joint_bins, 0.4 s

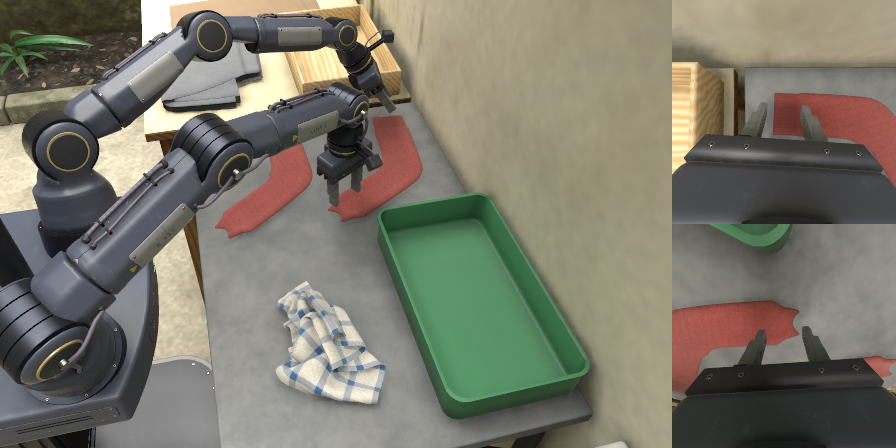R joints -36 80 -8 36 -10 74 98, 580 147 877, 2 1 -100, -87 -49 -2, 52. L joints 24 65 8 32 -8 46 -31, 761 436 886, 56 -8 -83, -10 -99 2, 48. Torso joints 504. Base. Camera 356 -705 1714, 16 67 -73, 97 -23 0

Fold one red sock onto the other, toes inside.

129 131 128 126 128 127 128 120 130 132 129 128 128 123 126 111 128 128 128 128
